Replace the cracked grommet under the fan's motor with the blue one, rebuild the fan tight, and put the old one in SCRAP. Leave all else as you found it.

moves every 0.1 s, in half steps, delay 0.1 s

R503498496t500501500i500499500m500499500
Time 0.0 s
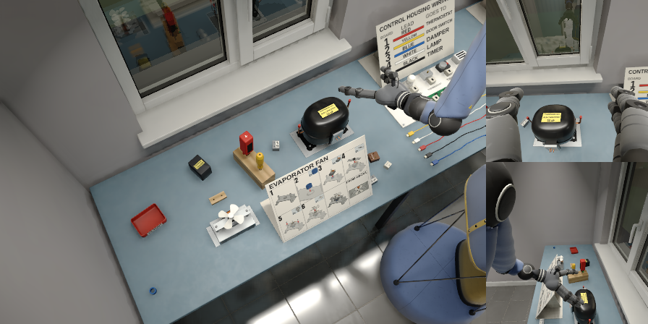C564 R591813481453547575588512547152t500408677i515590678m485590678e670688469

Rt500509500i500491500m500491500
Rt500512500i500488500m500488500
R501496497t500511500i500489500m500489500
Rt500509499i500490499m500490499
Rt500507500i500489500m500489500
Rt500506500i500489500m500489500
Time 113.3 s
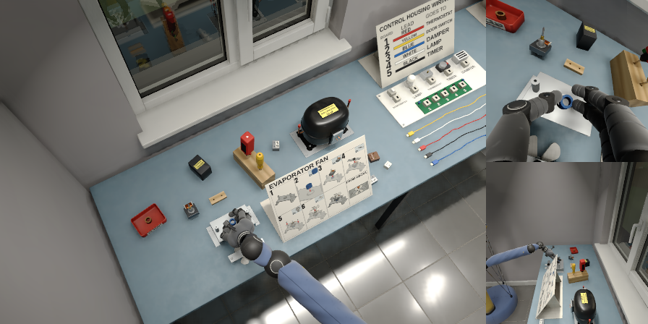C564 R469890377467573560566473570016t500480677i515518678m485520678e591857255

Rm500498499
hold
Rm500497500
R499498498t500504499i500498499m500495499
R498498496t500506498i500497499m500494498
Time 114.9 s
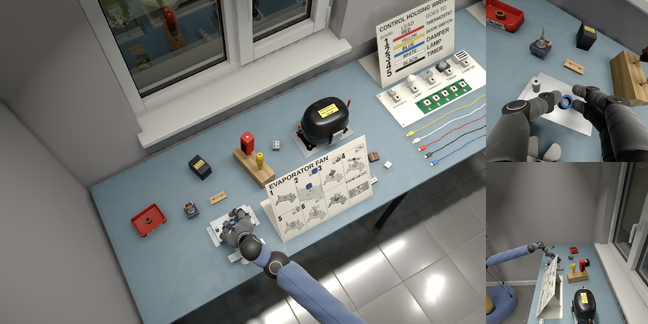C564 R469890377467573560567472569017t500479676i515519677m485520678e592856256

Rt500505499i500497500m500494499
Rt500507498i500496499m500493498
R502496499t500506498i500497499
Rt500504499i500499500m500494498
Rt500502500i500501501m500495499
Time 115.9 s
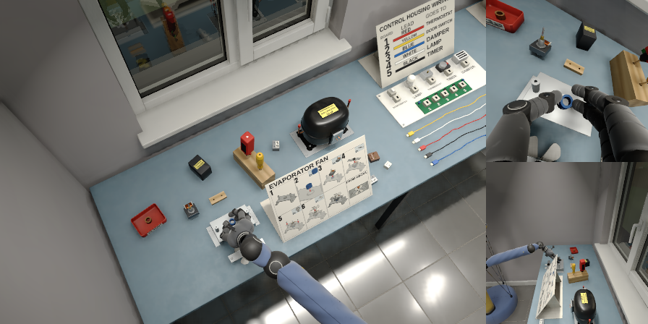C564 R469890377467573560567472569016t500480677i515517678m485520679e592856256

R499512503m500498499
R498512501
R499512503
R501510502t500501500
R503510501t500502500m500497499
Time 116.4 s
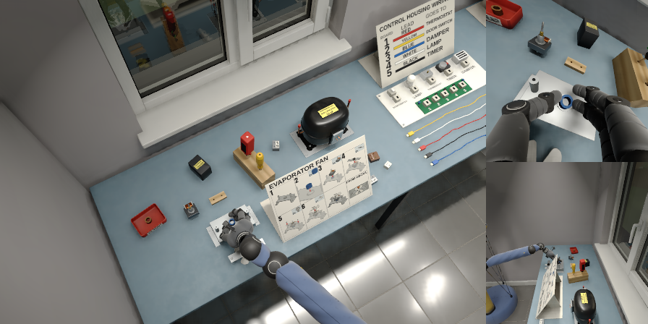C564 R468894378467573560567472569017t500479677i515519678m485521679e591856256

R502508499i500499500m500496499e500498504
R501506497m500496499e500498504
Rm500496499e497500504
R502504499
Rt500499500i500501500m500496499
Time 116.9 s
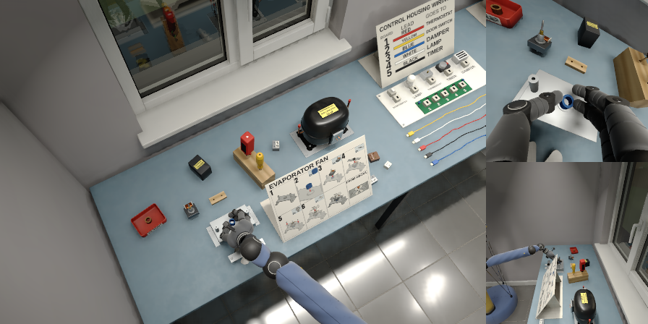C564 R468895378467572560567473569016t500481676i515518678m485522679e591856257

hold
R503504501
R505506502
hold
Rt500501500i500499500m500494498
R503506501t500502500i500498500
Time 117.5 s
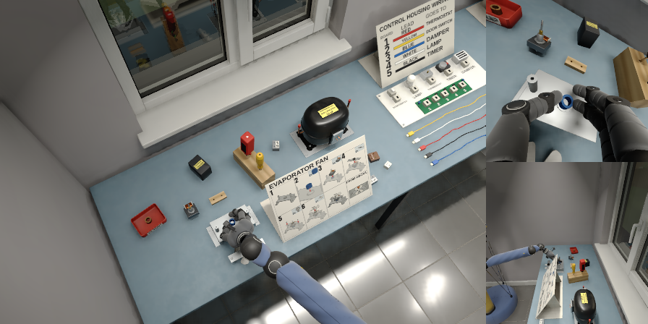C564 R468895379466572560567473569017t500480676i515519678m485521679e591856256

Rt500503500
Rt500502500m500496499
Rt500501500i500501500m500499500
Rt500499500i500502500m500501500
Rt500497500i500504500m500502500
Rt500495500i500505500m500503500
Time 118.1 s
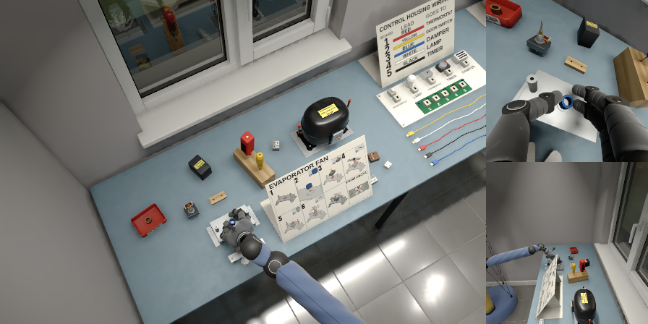C564 R468895379466572560567473569017t500480676i515519678m485522679e591856256

Rt500494501i500506500m500504500
Rt500491501i500505500m500505499
Rt500490502i500504500m500503499
Rt500489502
Rt500488503
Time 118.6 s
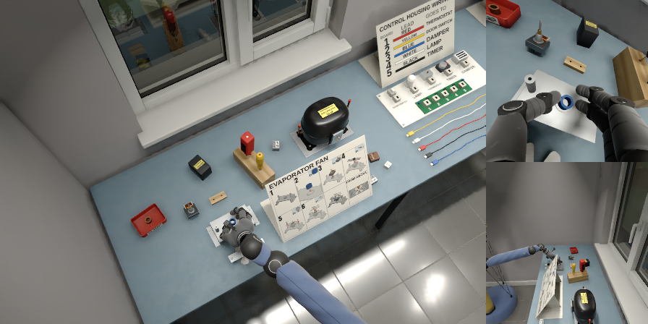C564 R469895379467572561567473569026t500478674i515526678m485527678e591856257

R502502495t500488503
R503486492t500487504
R503468492t500487504
R503454492e496500502
R503450492t500504499e495500503
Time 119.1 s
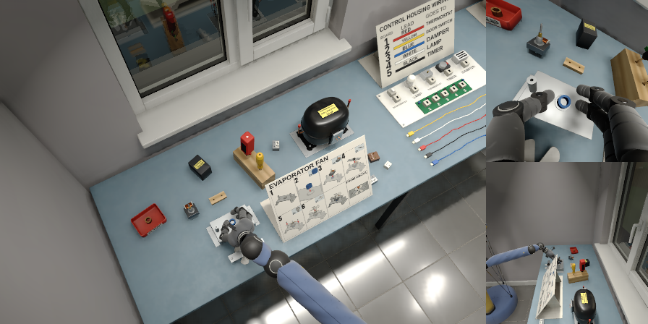C564 R469890378467573560567473569040t500464678i515526678m485527678e591856256

R504466494t500507498e494502501
Rt500507498e493504499
Rt500504499
R502498499t500502500
R500494500498502501500t500496500i500506500m500505500
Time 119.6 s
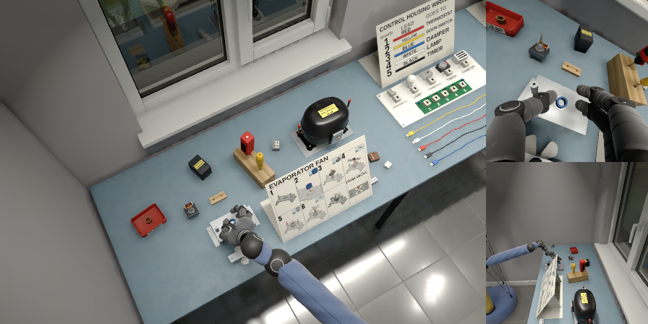C564 R469886378467573560567472569032t500471676i515526678m485527678e591857256

R495482509493504503500t500487500i500514500m500514500e467508505
R490468516487504504500t500486500i500515500m500514500e427520500
R489458523485506505500e380530487
R479466521481508502500i500505500e347534483
R449484523475514499500e331520513
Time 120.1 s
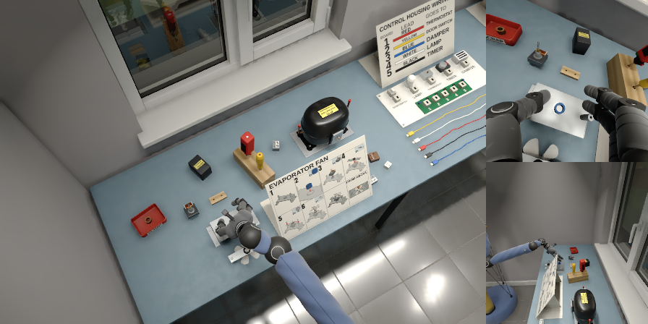C564 R468880382467577555570481569060t500458676i515541678m485541678e578860255

R418502524471518496500
R401512526470520492500
R400512524469520491500
R404510522467520492500
R410508521468520493500
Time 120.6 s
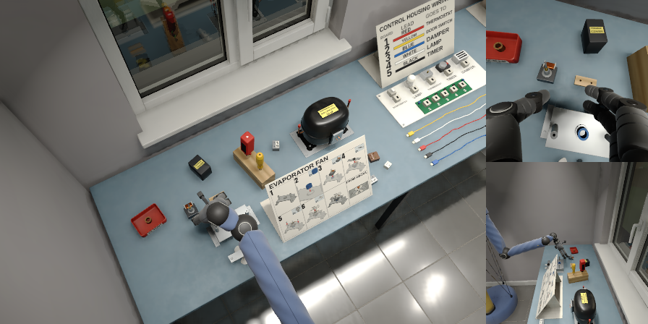C564 R444883389479591535581496558061t500457676i515542678m485541678e530859266

R410510521469518495500
R421510520473516495500
R452502512483510497500
R486496502
hold
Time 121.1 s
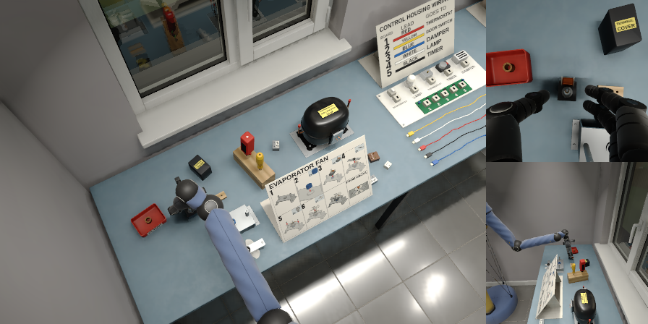C564 R428886393486597519587504549061t500457676i515542678m485541678e509850276

hold
hold
hold
hold
R502498499
